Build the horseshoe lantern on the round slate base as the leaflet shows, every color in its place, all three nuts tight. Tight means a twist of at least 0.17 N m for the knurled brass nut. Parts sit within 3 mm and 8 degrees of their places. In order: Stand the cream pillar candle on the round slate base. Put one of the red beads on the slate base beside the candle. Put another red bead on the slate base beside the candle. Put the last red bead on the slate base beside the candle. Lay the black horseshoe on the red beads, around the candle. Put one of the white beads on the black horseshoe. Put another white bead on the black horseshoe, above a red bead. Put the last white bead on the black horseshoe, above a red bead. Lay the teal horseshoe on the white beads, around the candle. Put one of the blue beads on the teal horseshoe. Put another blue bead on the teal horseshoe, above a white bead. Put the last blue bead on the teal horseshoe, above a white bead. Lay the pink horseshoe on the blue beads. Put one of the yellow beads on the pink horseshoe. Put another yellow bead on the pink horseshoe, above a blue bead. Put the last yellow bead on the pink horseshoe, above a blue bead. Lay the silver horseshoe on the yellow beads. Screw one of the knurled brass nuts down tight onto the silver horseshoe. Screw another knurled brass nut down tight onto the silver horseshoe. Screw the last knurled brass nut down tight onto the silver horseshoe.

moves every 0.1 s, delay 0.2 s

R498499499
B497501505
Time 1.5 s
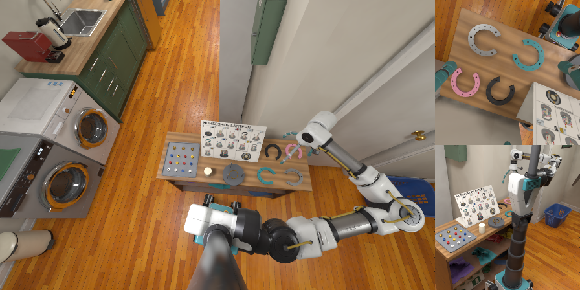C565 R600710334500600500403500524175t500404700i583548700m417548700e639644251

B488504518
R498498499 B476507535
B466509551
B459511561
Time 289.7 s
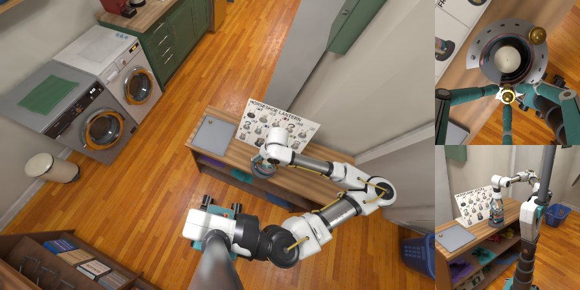C565 R556717319500600500489500401031t500478699i519511700m481511700e632649269

R498499499500429500500e503504496
R499499499500433500500
R498499499501453500500
R498499499500476500500
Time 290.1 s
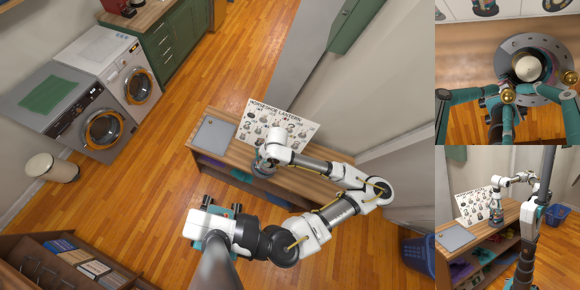C565 R556718319500600500567500426031t500478699i519511700m481511700e632650270

hold
R499499499
hold
Rt500502500i497498500m503498500
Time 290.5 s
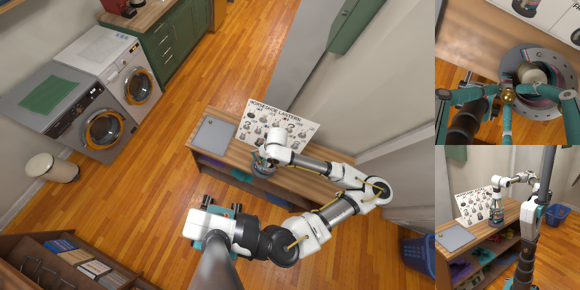C565 R556718320500600500587500450031t500478699i519511700m481511700e632651270

Rt500504500i496497500m505497500
Rt500504500i496497500
Rt500501500i498499499m503499499
Rt500505498i493496497m508496497
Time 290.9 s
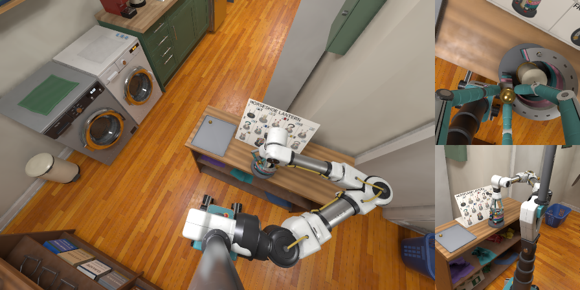C565 R556718320500600500587500450021t500482699i515508699m486508699e632651270

Rt500503499i494497498m506497498
R498499499501504500500i495498499
R499499499501525500500
R499499500500549500500t500503499i494497498m507496498e502498496
R499499500500566500500t500504499i493497498
R499498500500572500500
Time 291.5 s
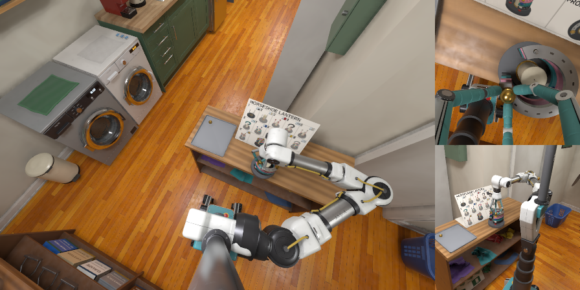C565 R556718320500600500571500430021t500483699i515507699m486509699e632651270

R499498500500574500500t500504499i492498498m507494497e500496497
R499499499500574500500t500505498i490498497m508492496
R499499499500575499500i489498497m509492496
R499499499500575500500m510491496e501496496
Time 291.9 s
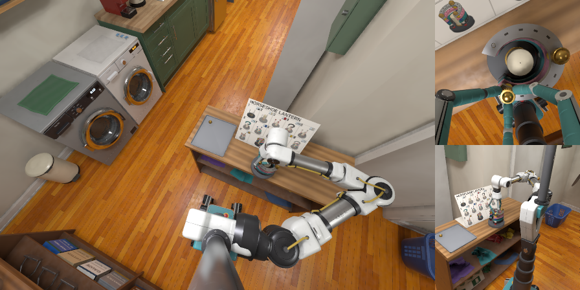C565 R556718320500600500491500400020t500484698i515507699m486509699e632650269

R499498499500575500500t500505499
R499498499500574500500m509492496
R499498499500574500500
R499498499500574500500e501496496
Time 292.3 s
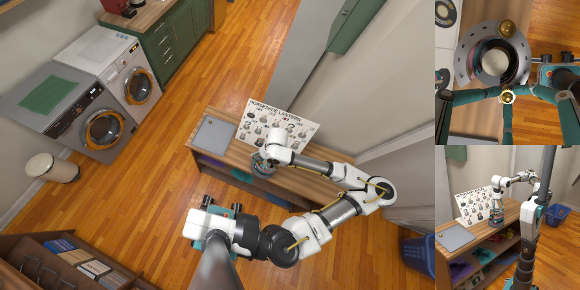C565 R556718319500600500416500445019t500484698i514507699m486508699e632648269

R499498499500574500500
R499498499500575500500
R499499499500575500500e501497497
R499498499500575500500
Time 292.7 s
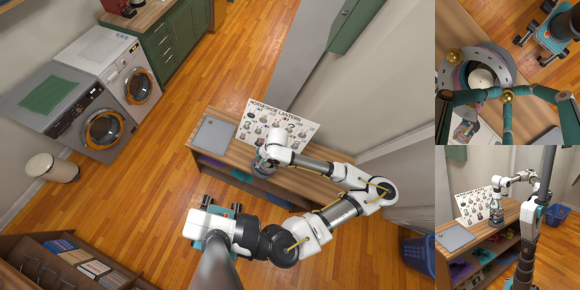C565 R556718319500600500405500531019t500484699i514507699m486508699e632647269

R499498499500574500500
R499498499500574500500e501495496
R499498499500574500500i489498497m510491496
R498498499500574500500
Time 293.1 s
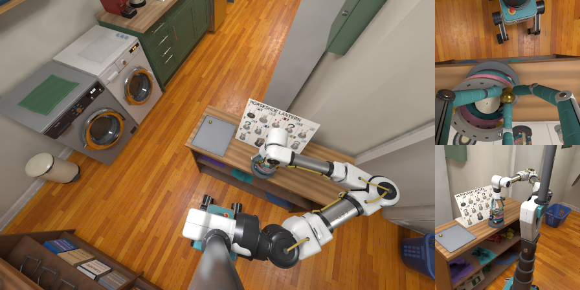C565 R556718319500600500465500594019t500484699i514508699m486509699e632646269

R499498499500575500500
R499498499500575500500e501495496
R499498499500575500500
R498498499500574500500
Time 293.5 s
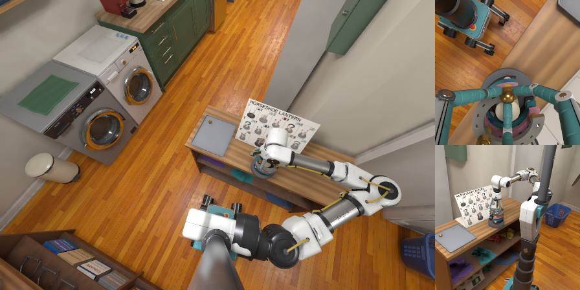C565 R556718319500600500552500585019t500484699i514508699m486508699e632644268

R498498499500574500500
R498498499500570500500
R498498499500549500500
R498498499500526500500e501496497
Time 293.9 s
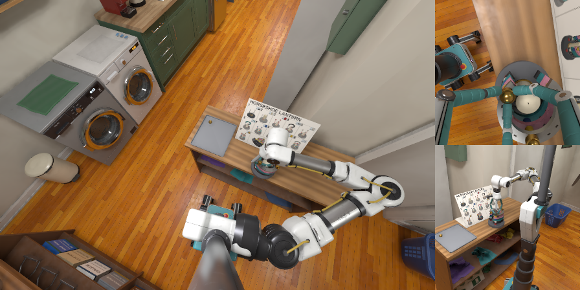C565 R556717319500600500599500514019t500484699i514508699m486508699e631642268

Ri489499496m510492496
Rt500503499i490500497m508493497
Rt500502499i493500497m507494497
R498498498500499499500t500501500i495500499m505495498
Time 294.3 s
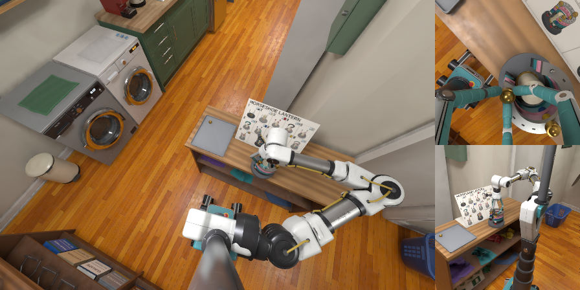C565 R556719320500600500600500491020t500484699i514508699m486508699e631642269

R498498498500496499500t500501500i498500500m502498500
R498498499500491500500t500501500i500500501m499500500
R499498499500481500500t500499500i501500500m499501500
R499499499500470500500t500498499i501500499m498501499
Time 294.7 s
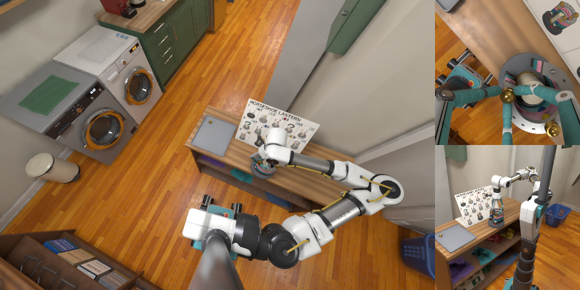C565 R556718319500600500600500495022t500483699i515509700m485509700e631642269

R499499499500454500500t500497500i502501499m498501500
R499499499500441500500m498501500
R499498499500433500500e502503496
R499498499500431500500i501501500m498501500
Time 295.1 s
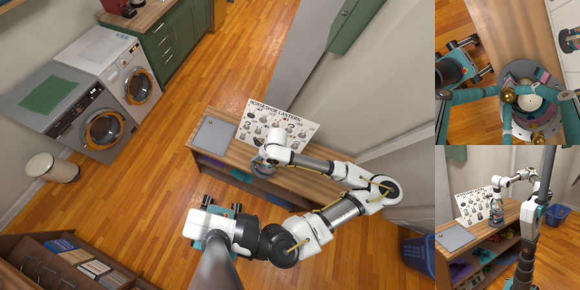C565 R556718319500600500590500543027t500480699i517510699m483510700e631644269

R499498499500430500500t500499500i501501500m499501500
R499498499500430500500
R499499499500429500500t500498501e501504498
R499499499500429500500i501500501
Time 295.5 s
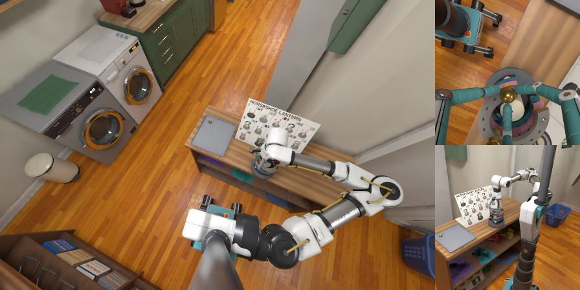C565 R556717319500600500528500596029t500479699i518511699m481511700e632644268

R499499499500429500500
R500500499500430499500e502505497
R500499500500430499500
R499499500500429500500
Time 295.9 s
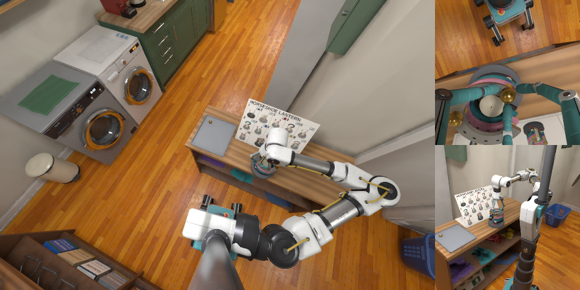C565 R556718319500600500446500584031t500478700i519511700m481511700e632646269

R498499500500429500500e503504497
R499499500500429500500
R499499500500430500500
R498499500500430500500e501503498
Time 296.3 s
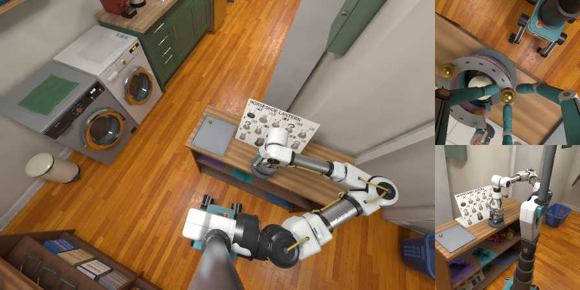C565 R556718319500600500401500514031t500478700i519511700m481511700e632647269

R498499500500430500500
R498498500500429500500
R498498499500429500500
R498499499501429500500e502502496
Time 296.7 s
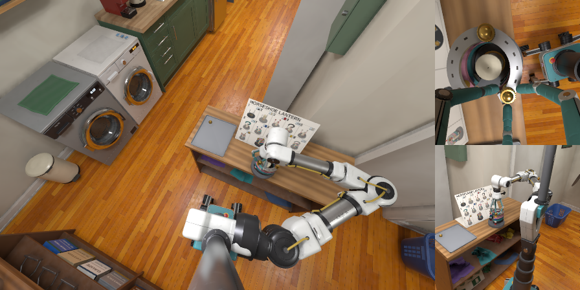C565 R556718320500600500424500435031t500478700i519511700m481511700e632648269

R498499499501429500500
R498499499501429500500
R498499499500430500500
R498499499500430500500
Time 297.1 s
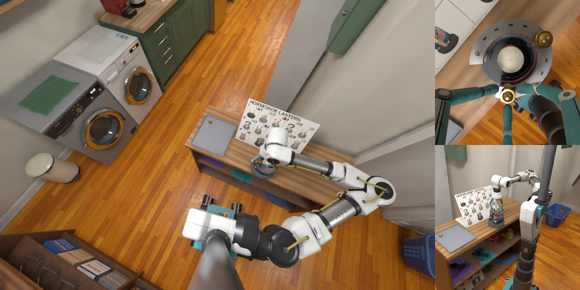C565 R556718320500600500500500400031t500478700i519511700m481511700e632649269

R499499499500430499500e501503498
R498499499500433500500
R498500499500453500500
R498500499500476500500
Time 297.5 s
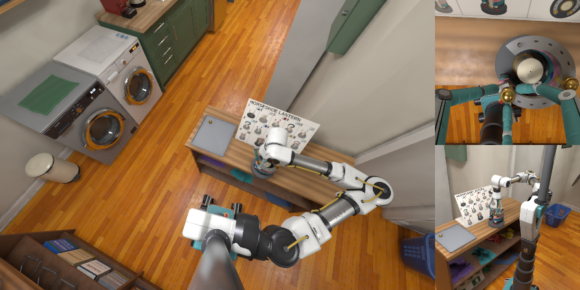C565 R556718320500600500574500433031t500478700i519511700m481511700e632651270

hold
hold
hold
Rt500504500i497498500m503498500
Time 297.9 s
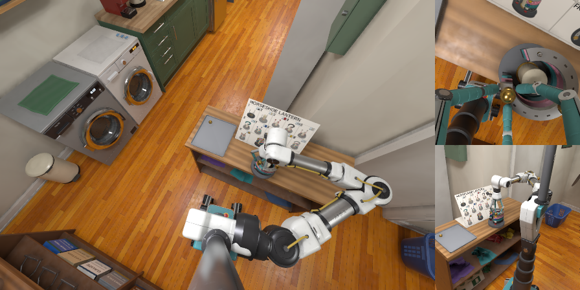C565 R556718320500600500587500450031t500478700i519511700m481511700e632651270

Rt500506500i495497500m505497500
Rt500502499i498499499m501499499
Rt500506498i492495497m507496498
R499498500500504500500t500508497i488493496m511494496
R499498500500524500500t500508498
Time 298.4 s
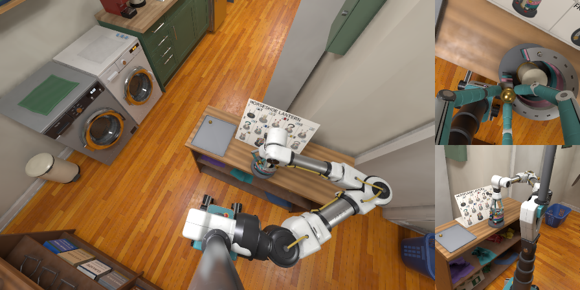C565 R556718320500600500587500450023t500482699i516509700m484509699e632651270

R499498500500548500500e502498496
R499498500500566500500m510494497
R499498500500573500500e501494496
R499498500500574499500i489495496
